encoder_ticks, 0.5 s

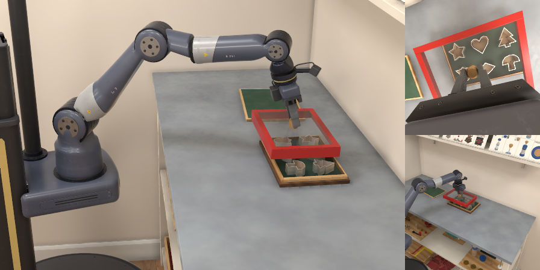R joints 35 49 34 6 83 -21, 602 -354 116, 26 -6 -96, -23 -97 0, 27. Torso joints 360. Base. Camera -252 -1839 856, 33 84 -42, 93 -36 1
2447,2603,2430,2112,2996,1804,27,360,0,0,2048

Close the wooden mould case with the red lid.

2477,2691,2332,2120,3005,1774,19,360,0,0,2048
